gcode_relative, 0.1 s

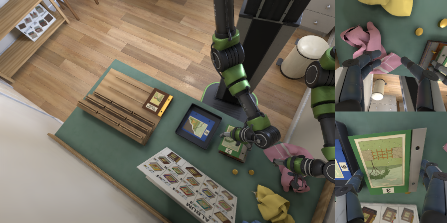R 422 48 64, 0 1 -100, 7 100 1, 124, tips 0 -71 145, 12 70 146, -12 70 147. L 480 262 115, 0 -1 -100, -8 -100 1, 42, tips 0 30 146, 12 -30 147, -12 -29 147. Base. Camera 677 -95 1011, -29 -23 -93, -36 92 -12

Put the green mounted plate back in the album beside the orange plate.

T1 G91 G1 X0.4 Y3.3 Z-1.7 A0.0 B0.0 C0.0 S109.3
